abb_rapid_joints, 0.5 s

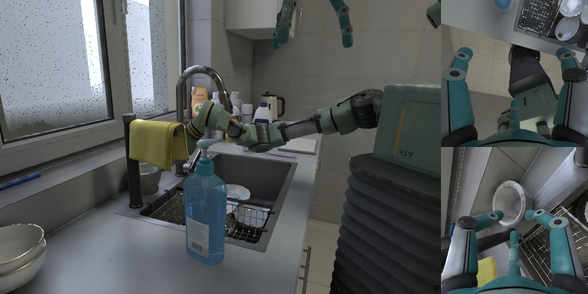R joints 55 45 -34 93 61 -117 -85, 642 -478 333, 55 -46 -70, -53 45 -72, 43, tips 0 -30 147, 25 15 147, -25 15 147. L joints 142 -15 -117 30 -96 154 -109, 449 -68 686, 0 0 -100, 0 -100 0, 142, tips 0 82 147, 71 -41 147, -71 -41 147. Torso joints 325. Camera 799 368 635, -38 -88 -28, -92 39 2
T_ROB_R: MoveAbsJ [54.6,45.2,-33.8,92.6,61.0,-117.4,-84.6], vmax, fine, tool0;
T_ROB_R: g_MoveTo 43.3;
T_ROB_R: Set_thumb [0.0,-30.0,146.7];
T_ROB_R: Set_index [25.4,15.0,146.8];
T_ROB_R: Set_middle [-25.5,14.6,146.6];
T_ROB_L: MoveAbsJ [141.8,-14.9,-117.4,29.9,-95.9,154.2,-109.5], vmax, fine, tool0;
T_ROB_L: g_MoveTo 142.1;
T_ROB_L: Set_thumb [0.0,82.0,146.6];
T_ROB_L: Set_index [71.1,-41.1,146.5];
T_ROB_L: Set_middle [-71.1,-41.0,146.5];
Set_torso [325.0];

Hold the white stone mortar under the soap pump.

T_ROB_R: MoveAbsJ [51.4,44.3,-37.0,84.4,51.5,-102.0,-90.7], vmax, fine, tool0;
T_ROB_R: g_MoveTo 44.2;
T_ROB_R: Set_thumb [0.0,-30.2,146.7];
T_ROB_R: Set_index [26.5,15.2,146.9];
T_ROB_R: Set_middle [-25.7,14.9,146.7];
